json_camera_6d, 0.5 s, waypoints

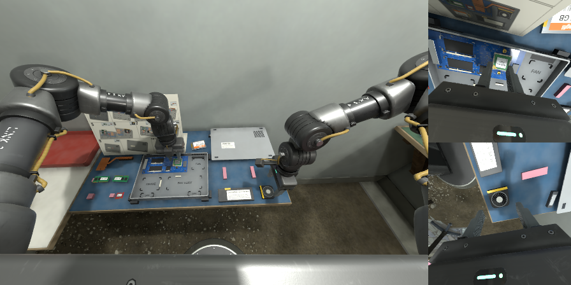R 232 163 582, 0 64 77, -5 -77 63, 68. L -184 72 699, 0 64 77, 100 -2 2, 30. Base. Head 0 50. Camera 640, 0 -64 -77
{"right": {"position": [0.232, 0.163, 0.582], "rotation": [-0.999, 0.036, -0.029, -0.046, -0.771, 0.635], "gripper": 0.068}, "left": {"position": [-0.184, 0.072, 0.699], "rotation": [-0.032, -0.768, 0.640, 0.999, -0.024, 0.021], "gripper": 0.030}, "base": [0.000, 0.000, 0.000], "head": [0.002, 0.877]}

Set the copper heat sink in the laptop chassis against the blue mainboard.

{"right": {"position": [0.232, 0.163, 0.582], "rotation": [-0.999, 0.036, -0.029, -0.046, -0.772, 0.634], "gripper": 0.068}, "left": {"position": [-0.376, 0.056, 0.689], "rotation": [0.359, -0.754, 0.550, 0.932, 0.266, -0.245], "gripper": 0.028}, "base": [0.000, 0.000, 0.000], "head": [0.002, 0.876]}
